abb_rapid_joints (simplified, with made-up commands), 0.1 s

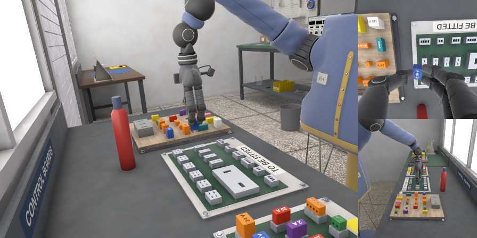R joints 134 17 -121 108 -61 34 91, 694 -4 1055, 0 0 -100, 4 100 0, 17, tips 0 -20 175, 15 19 177, -15 19 177. Torso joints 577. Base. Camera 932 838 1330, -21 -93 -30, -96 25 -11
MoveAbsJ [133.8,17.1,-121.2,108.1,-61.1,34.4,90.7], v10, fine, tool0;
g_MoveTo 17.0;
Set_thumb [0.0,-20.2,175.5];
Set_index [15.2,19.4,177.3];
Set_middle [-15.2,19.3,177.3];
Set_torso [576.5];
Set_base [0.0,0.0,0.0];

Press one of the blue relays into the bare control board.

MoveAbsJ [133.4,11.6,-121.3,103.8,-58.5,36.5,78.1], v300, fine, tool0;
g_MoveTo 2.1;
Set_thumb [0.0,5.1,163.2];
Set_index [15.2,-0.5,169.4];
Set_middle [-15.2,-0.7,169.4];
